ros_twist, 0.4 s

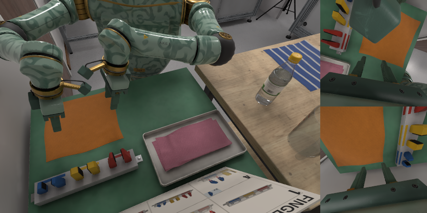R 602 -188 134, 13 -23 -97, 86 50 0, 44. L 516 -39 142, 14 -23 -96, -86 -50 0, 44. Base. Camera 877 119 595, -61 0 -80, -5 100 4

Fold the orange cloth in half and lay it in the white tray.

right_twist: {linear: {x: 0.000, y: 0.000, z: 0.000}, angular: {x: 0.00, y: 0.00, z: 0.00}}
right_gripper: {position: 0.044}
left_twist: {linear: {x: -0.001, y: 0.000, z: 0.000}, angular: {x: 0.00, y: 0.00, z: 0.00}}
left_gripper: {position: 0.044}
cmd_vel: {linear: {x: -0.057, y: 0.041}, angular: {z: -0.336}}
